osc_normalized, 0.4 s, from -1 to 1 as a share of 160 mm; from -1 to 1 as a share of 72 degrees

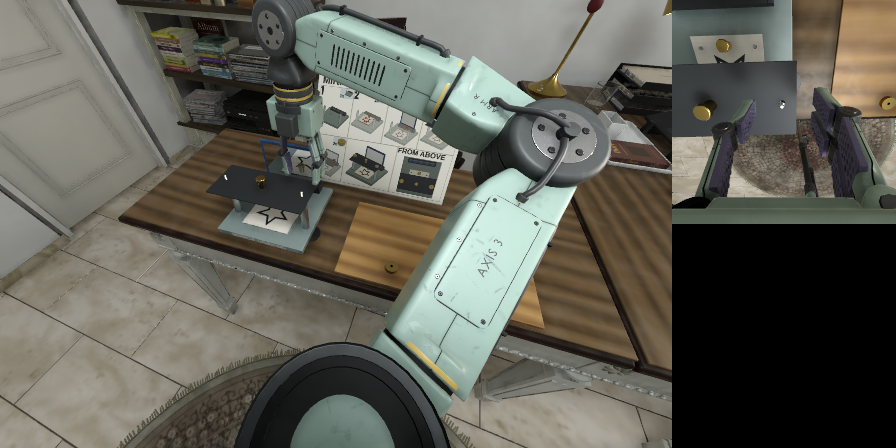R 670 99 192, 0 0 -100, -29 -96 0, 58. Base. Camera 234 4 519, 66 4 -75, 6 -100 0

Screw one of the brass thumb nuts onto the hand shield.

[-0.062, -0.585, -0.110, -0.005, 0.002, -0.023, 0.04, 0.000, 0.000, 0.000]
